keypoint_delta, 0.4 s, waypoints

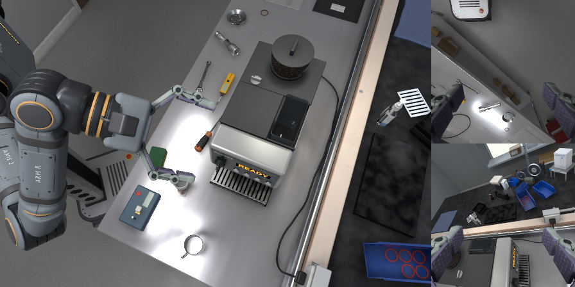R -28 417 184, 90 44 -9, -29 42 -86, 106. L -441 614 963, 0 100 0, -36 0 93, 106. Camera 1113, -2 92 40, 100 2 0

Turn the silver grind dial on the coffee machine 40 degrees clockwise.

R617606581493518513494506497 L500500500500500501500500501
